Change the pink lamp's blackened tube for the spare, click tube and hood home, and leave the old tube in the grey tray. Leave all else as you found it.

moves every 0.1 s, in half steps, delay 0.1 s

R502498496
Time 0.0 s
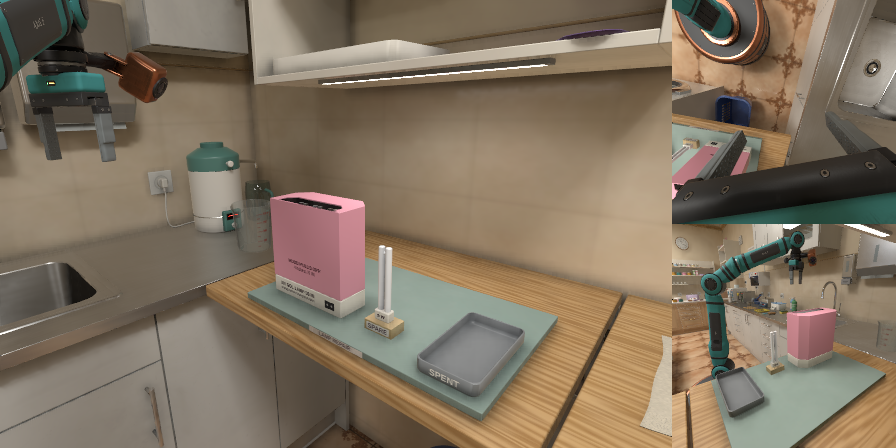C516 R394518412500600500405500532110

R512500500500506500500
R530502507500516500500
R558508517500534500500
R585512526500552500500
R605518533500566500500
R619520537500572500500
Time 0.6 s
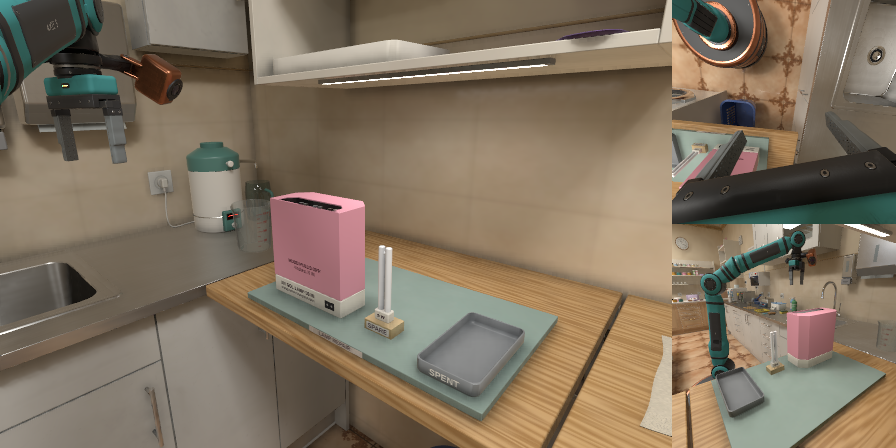C516 R403519415500600500412500548110

R625522539500576500500
R627522541500576498500
R627522541500578498500
R627520541500578498500
R627520539500578498500
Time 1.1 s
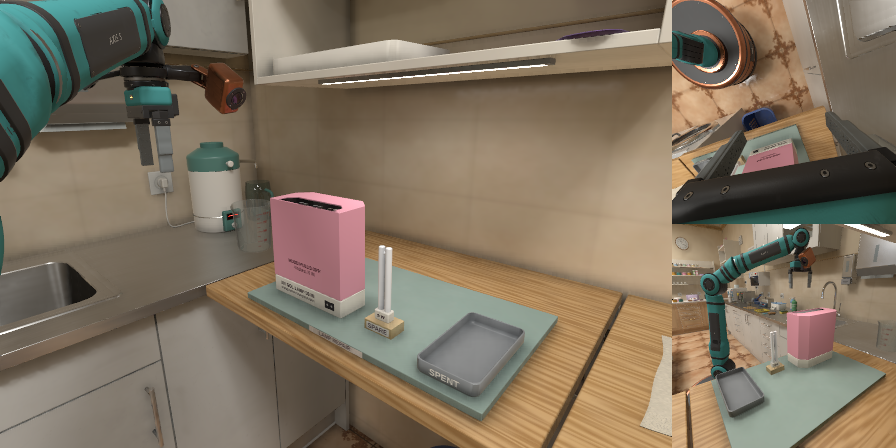C516 R425524423499600500446500584110

R629520539500576498500
R629522539500576498500
R627522541500576498500
R627522541500578498500
R627522541500578498500
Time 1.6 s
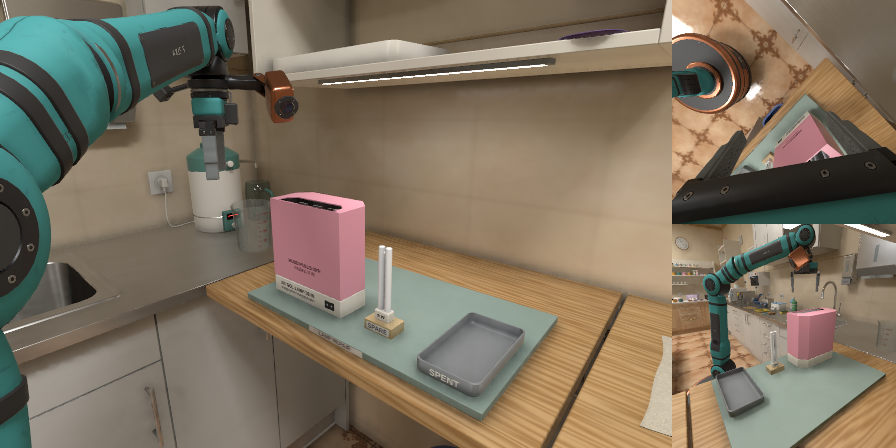C516 R447528430499600500488500599110

R627522541500578498500
R627522539500576498500
R625522539500576498500
R625522539500576498500
R611520537500568498500
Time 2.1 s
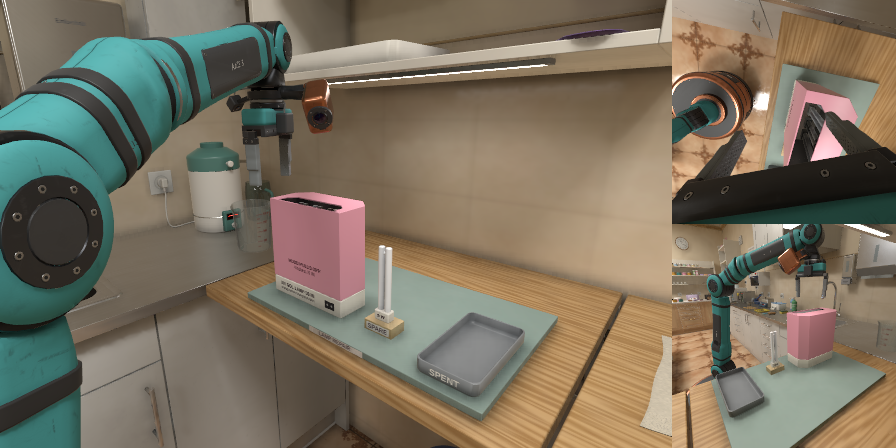C516 R473533439500600500543500590110

R593516530500556500500
R566510520500540500500
hold
R516500502
R504498500
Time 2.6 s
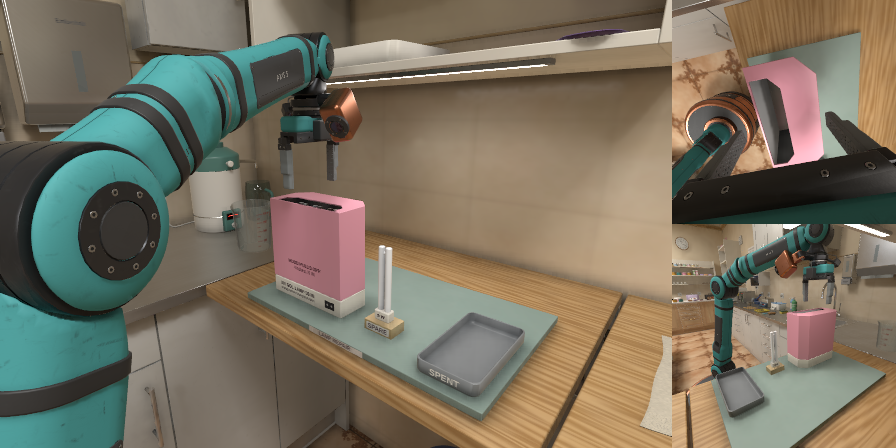C516 R487535444500600500568500573110

hold
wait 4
R498496496
hold
hold
hold
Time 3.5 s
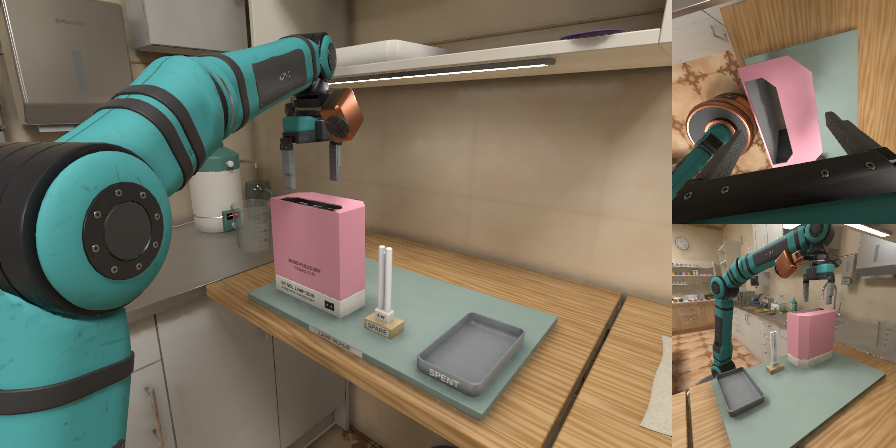C516 R488535444500600500569500572110

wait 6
R508514492
R516534488
R518564488
R516590490
R508604494
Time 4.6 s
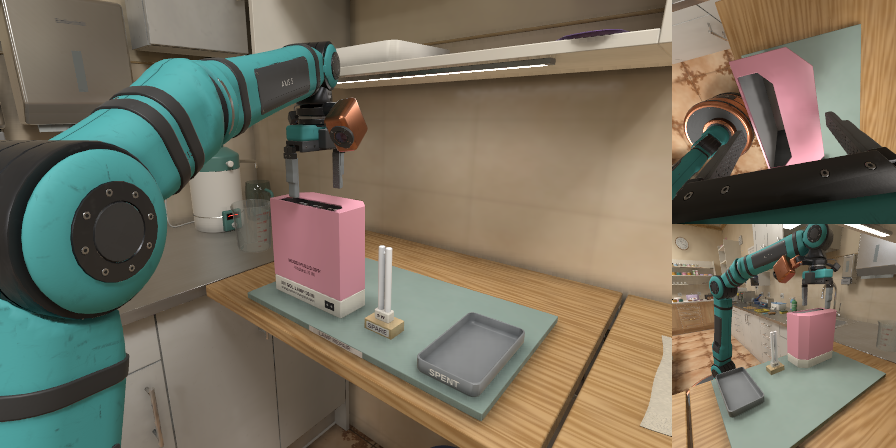C516 R490541443500600500569500572110

R504606494
R500584494
R500560496
R500532498
R500516498
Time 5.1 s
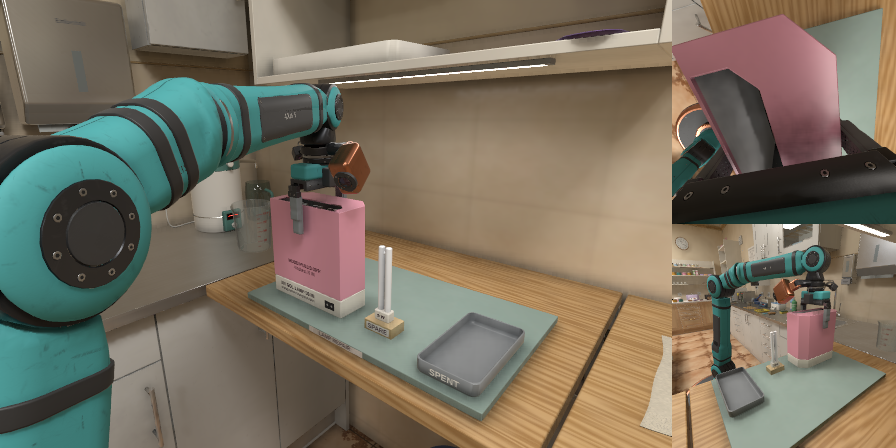C516 R491558442500600500569500572110

hold
R498500498500500500460
R498498498500500500460
R498498498500500500460
R498498498500500500490
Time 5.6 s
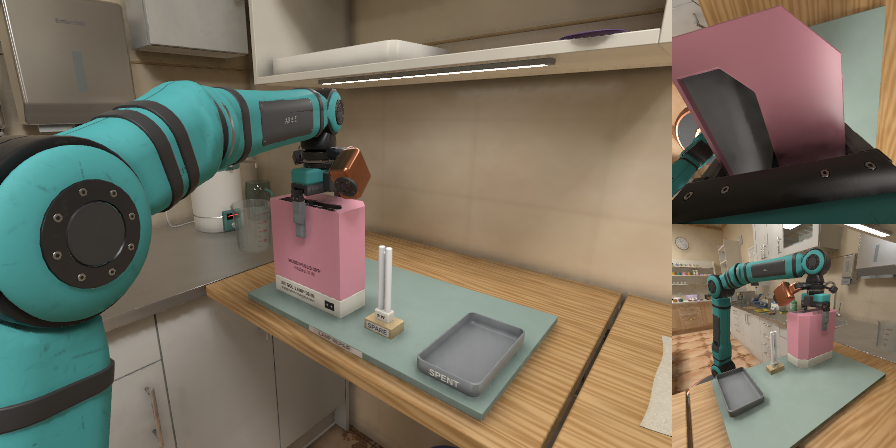C516 R491559443500600500569500572100

R498498498500500500490
R498498498500500500490
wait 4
R498486498
R498474498
R498460498
R498458498
R500464498
hold
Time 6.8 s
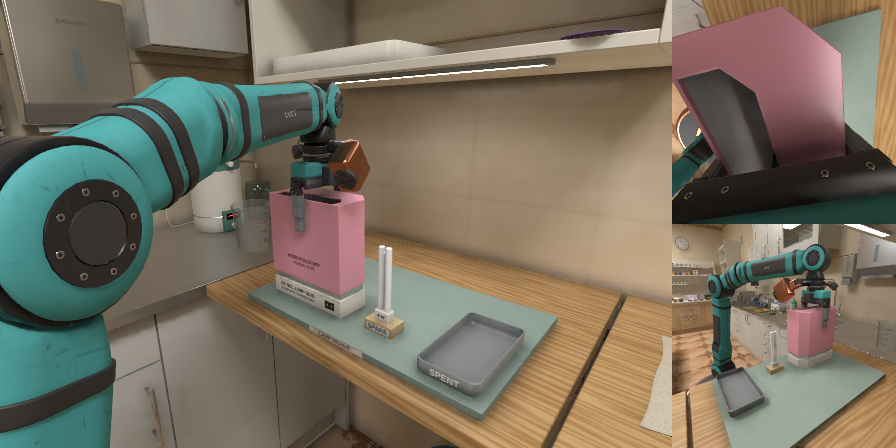C516 R491556443500600500569500572100

R500486498
hold
hold
hold
R498476496502500498500
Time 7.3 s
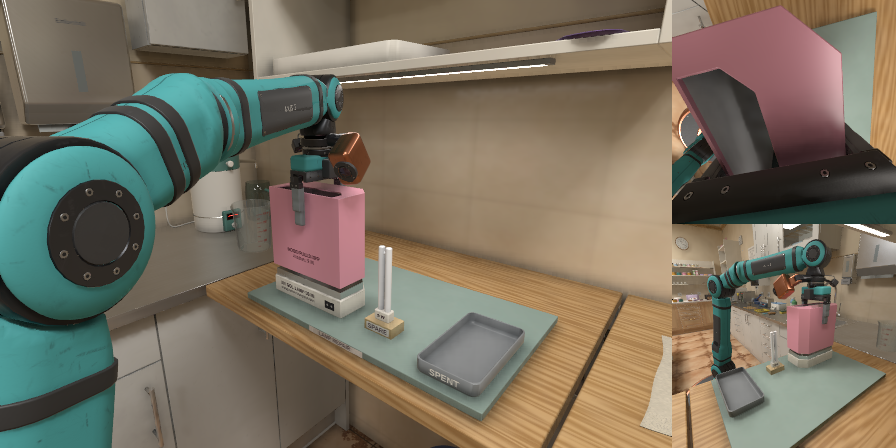C516 R491553443500600500569500572100

R498452496504500496500
R496414494506500494500
R496382494508500492500
R498358494514500486500
R500346496518500482500
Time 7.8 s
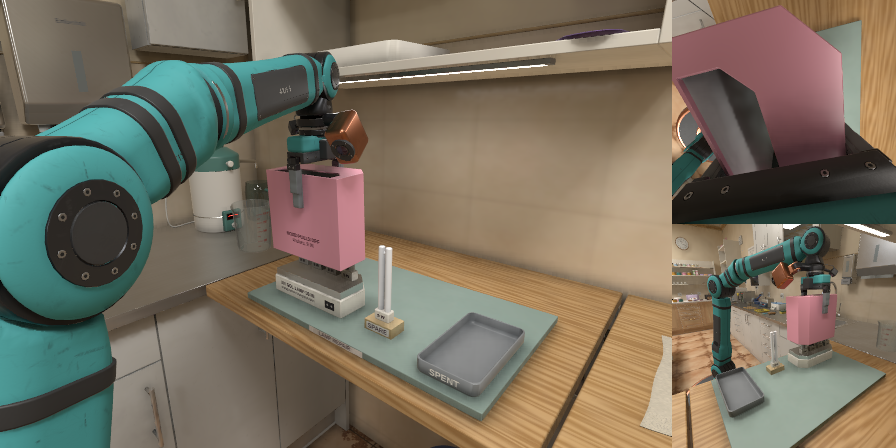C516 R490541442503600503569496572100

R502344498527500477500
R504352502531500471500
R514382514535500467500
R525420527537500465500
R539464539539500465500
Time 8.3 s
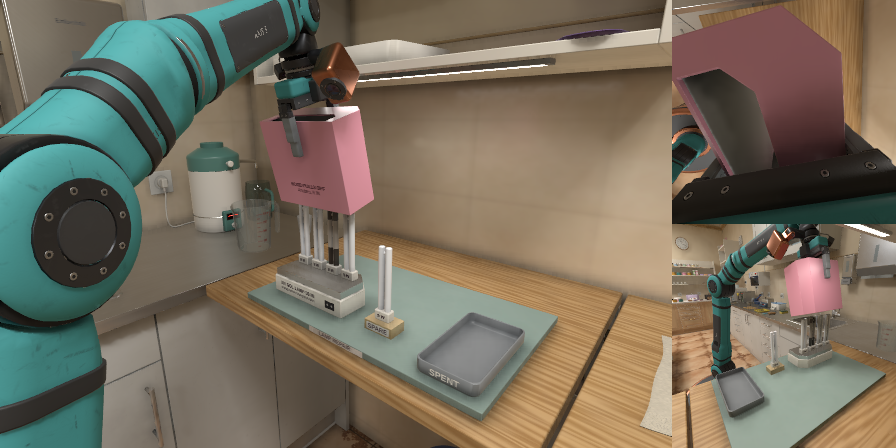C516 R491515443519596520566472570100

R547500545537500467500
R549542547525500477500
R549578549508500490500
R549610549496500502500
R549628549490500510500
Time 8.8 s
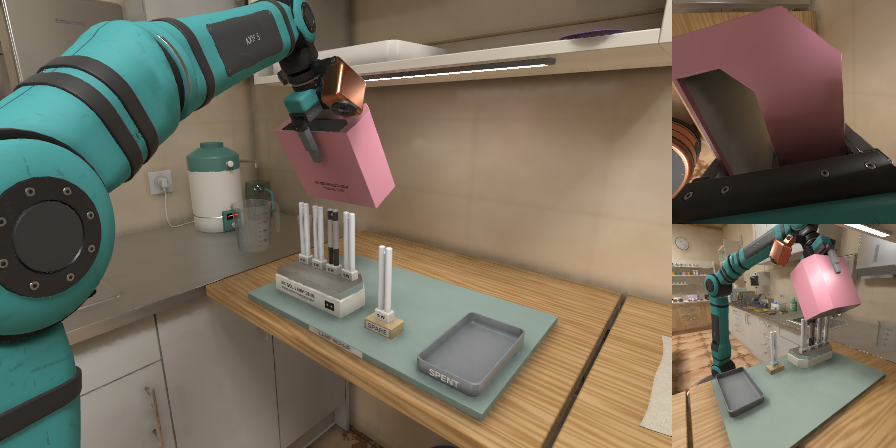C516 R500519452534587535560451563100

R549634547488500512500
R545634543488500514500
R539622537484500516500
R531610529480500519500
R522594519473500525500
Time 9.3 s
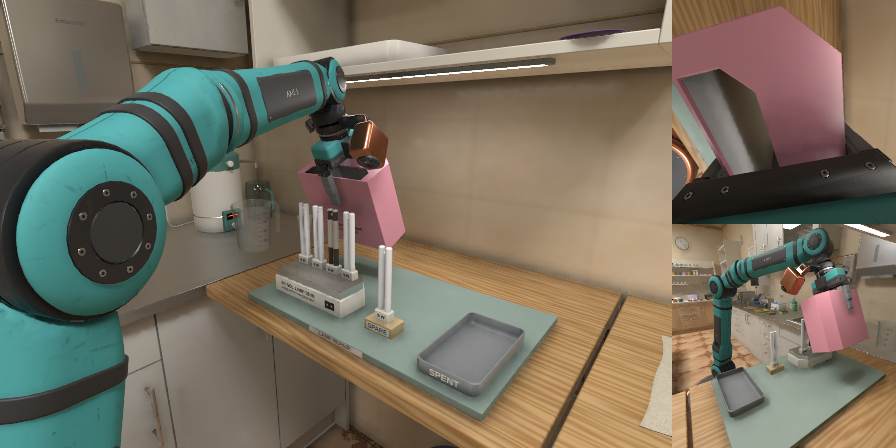C516 R509544461526593528564462567100

R514582512469500529500
R510576508465500533500
R506570506463500535500
R504568504469500529500
R502562502477500521500
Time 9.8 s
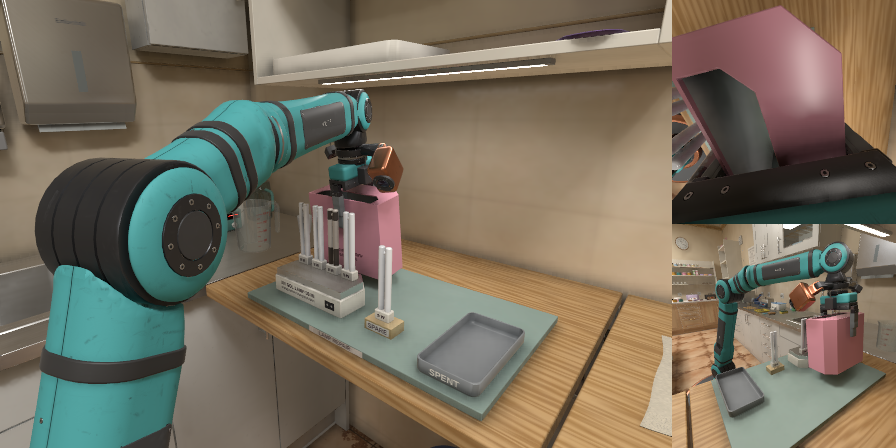C516 R511562464505600505569493572100

R500548498
R498532496
R498518498
R498510498500500500510
hold
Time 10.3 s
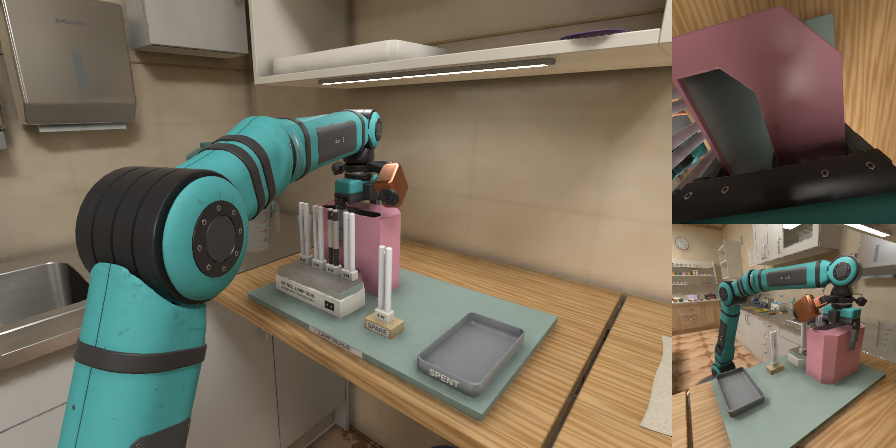C516 R512569464500600500569500572103

hold
hold
hold
hold
R498478500492500492500
R498458500486500484500
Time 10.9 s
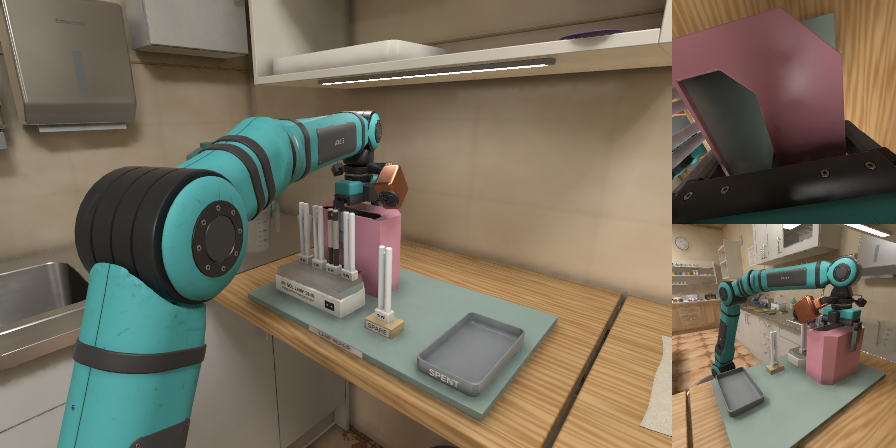C516 R512570464500600500569500572110

R496440502483502470500
R498432500487502458500
R496426498495504450500
R496422496505504448500
R492412492515504450500
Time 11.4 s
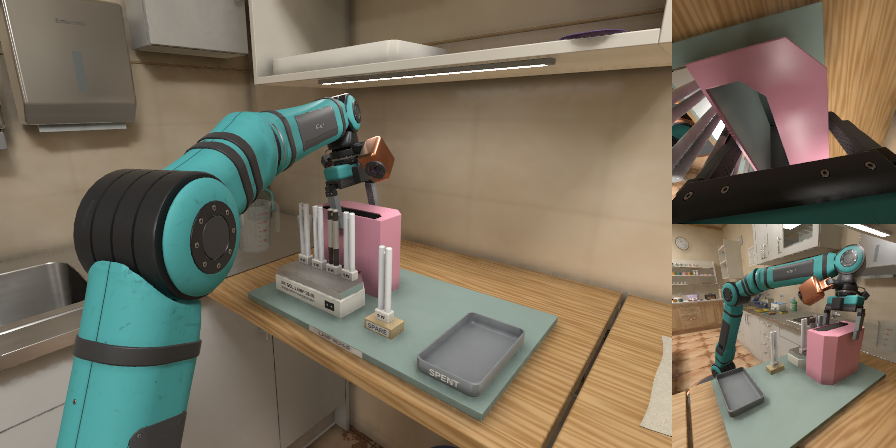C516 R511559464522597492569491572110

R488404486521502453500
R481398478527496457500
R477398467525486461482
R471420459517468466500
R469444451505450470478
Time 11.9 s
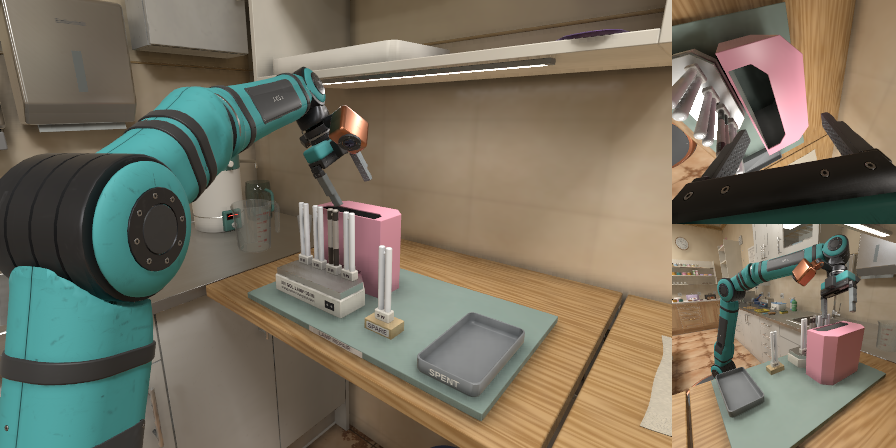C516 R509542461549587506561462570092

R465468449495436470500
R463480445491430470486
R461486443489428472500
R461490443487426472486
R459496445487426472500
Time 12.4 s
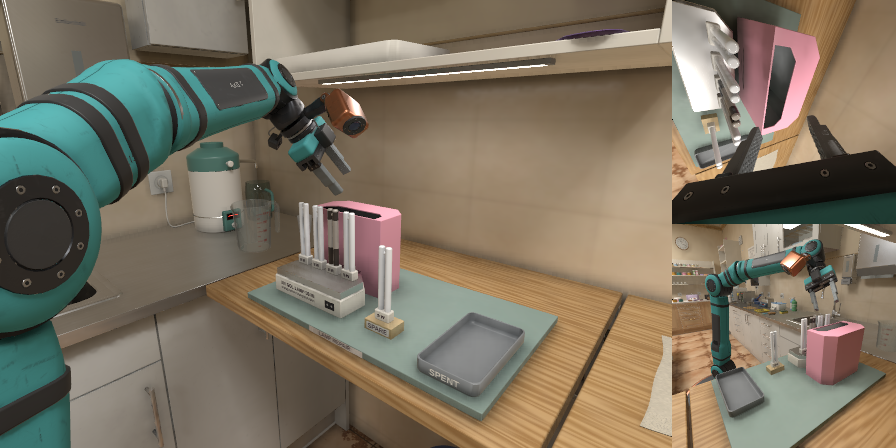C516 R501536451558577528515457589049

R461504447487428468500
R463514447485434462500
R465524447485438454484
R467536449485442450500
R469544451485444446500
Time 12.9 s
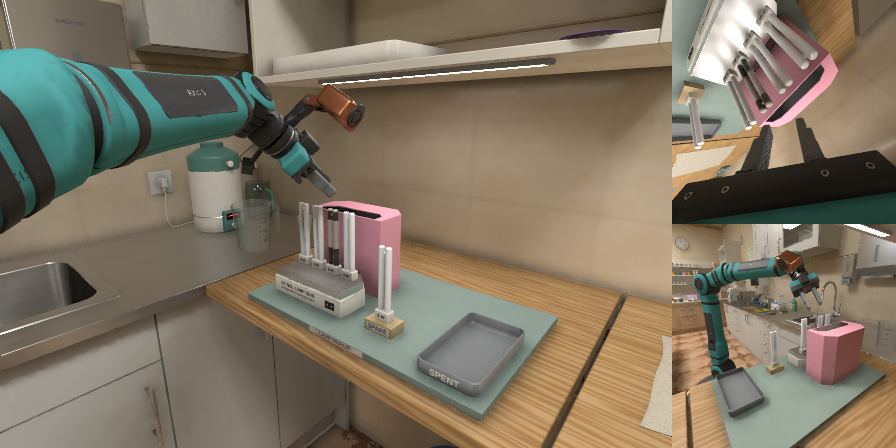C516 R495538442560567545470467590033

R469550453485446446500
R469550455485446446500
R473546461487454454500
R477536469489462462500
R485524480493476476500
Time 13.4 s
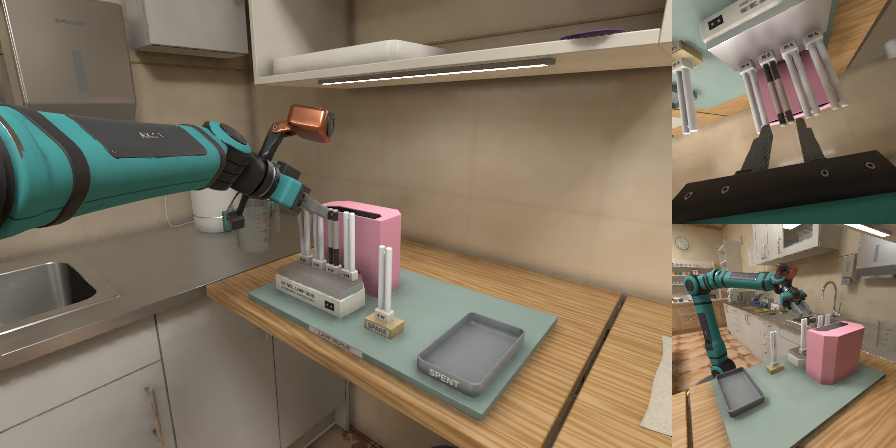C516 R490547434562551560434492575033

R490512488496486486500
hold
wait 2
R500498498
hold
hold
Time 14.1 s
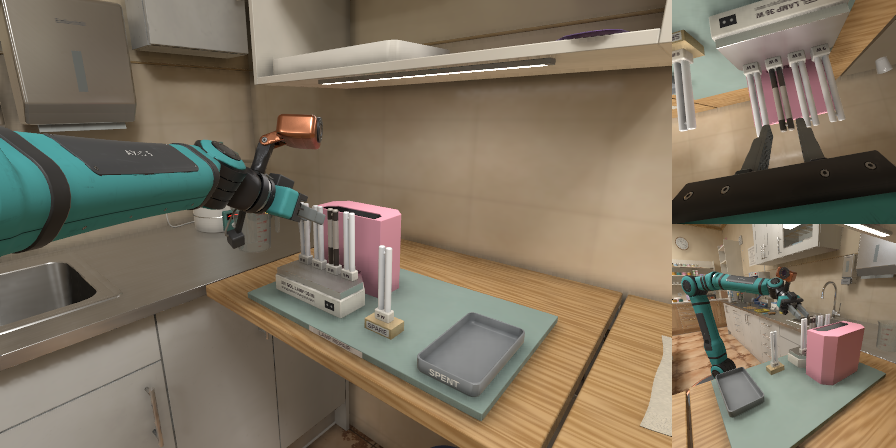C516 R488550432561547564428500569033

hold
R508506506502500498500
R516512514506500494500
R529524529510500490500
R535530537514500486500
R537532539
R535528535
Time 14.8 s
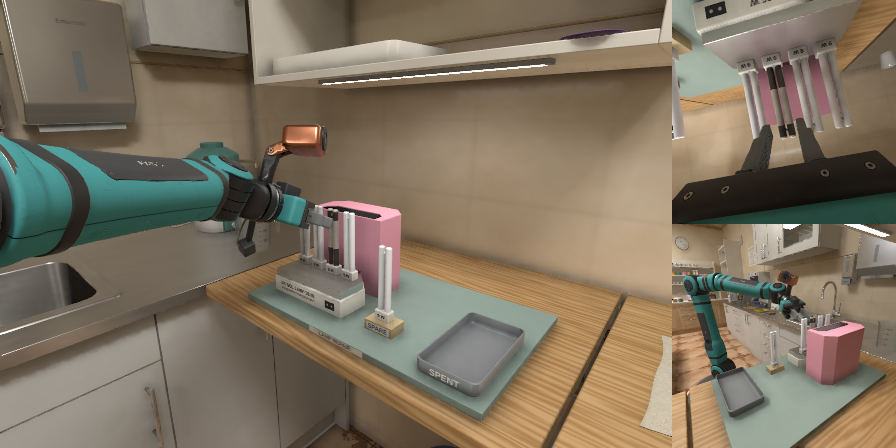C516 R493553437563541566428500569033

R529520527
R521514521
R514506512
hold
hold
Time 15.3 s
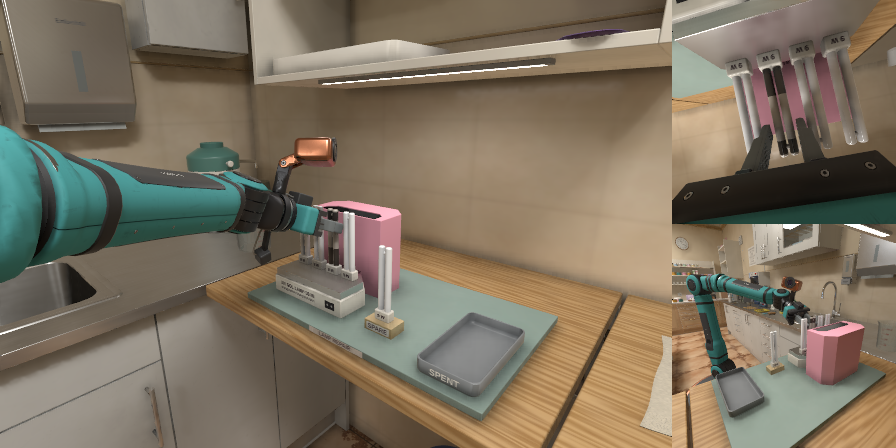C516 R497557442564538567428500569033

R500498498500500500495
R500498498
R500498498500500500495
hold
R500498498500500500495
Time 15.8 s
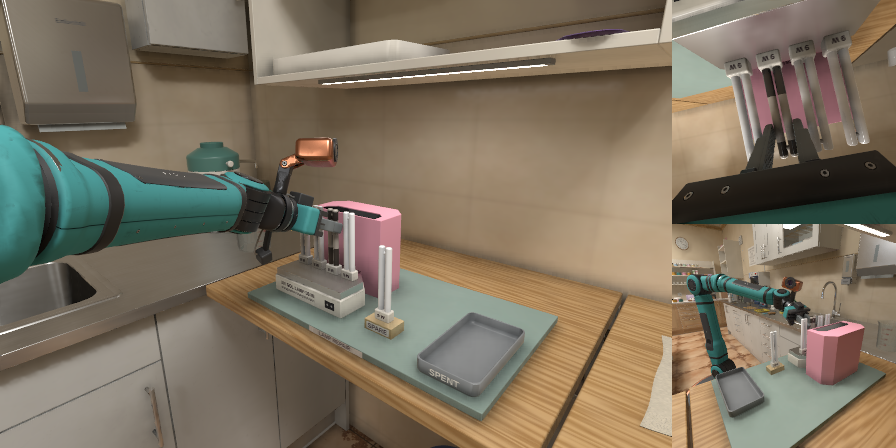C516 R497557442564538567428500569026

hold
R500498498500500500495
hold
R500498498500500500504
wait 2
R500486498
R500476498
R500464498
R500460498
